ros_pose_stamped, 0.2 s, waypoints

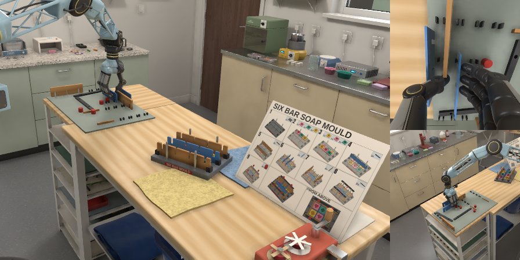R 901 171 52, -4 1 -100, -95 31 4, 23, tips 0 -24 176, 30 22 178, 0 22 178, -30 22 178. Camera -442 -1201 681, 77 49 -40, 55 -83 5
pose: {position: {x: 0.9007, y: 0.1705, z: 0.0520}, orientation: {x: 0.586, y: -0.810, z: -0.014, w: 0.013}}
gripper: {position: 0.0227}
thumb: {thumb_x: 0.0000, thumb_y: -0.0241, thumb_z: 0.1757}
index: {index_x: 0.0303, index_y: 0.0218, index_z: 0.1779}
middle: {middle_x: 0.0000, middle_y: 0.0219, middle_z: 0.1782}
ring: {ring_x: -0.0303, ring_y: 0.0219, ring_z: 0.1779}

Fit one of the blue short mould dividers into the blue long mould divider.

pose: {position: {x: 0.8992, y: 0.1692, z: 0.0518}, orientation: {x: 0.586, y: -0.810, z: -0.014, w: 0.014}}
gripper: {position: 0.0230}
thumb: {thumb_x: 0.0000, thumb_y: -0.0247, thumb_z: 0.1758}
index: {index_x: 0.0303, index_y: 0.0219, index_z: 0.1779}
middle: {middle_x: 0.0000, middle_y: 0.0217, middle_z: 0.1782}
ring: {ring_x: -0.0303, ring_y: 0.0214, ring_z: 0.1779}
